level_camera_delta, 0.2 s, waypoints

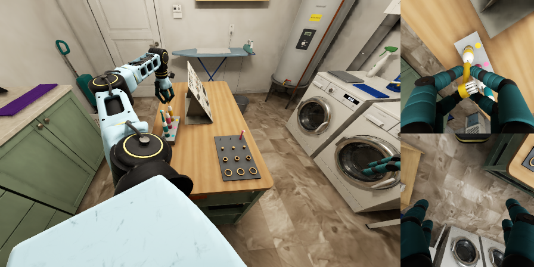R 476 308 121, 0 100 0, -52 0 86, 112, tips 19 -66 131, 19 66 131, -19 66 131, -19 -66 131. L -193 405 656, -4 100 0, 86 3 -50, 6, tips 18 10 130, 19 -12 130, -19 -5 128, -19 5 128. Base. Head 59 45. Camera 595, 0 71 70, 100 0 0

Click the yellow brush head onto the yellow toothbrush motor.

R500500500500500500500 L501514500500500502494t500479489i499533479m500525483r500475483 B500500499 E497500
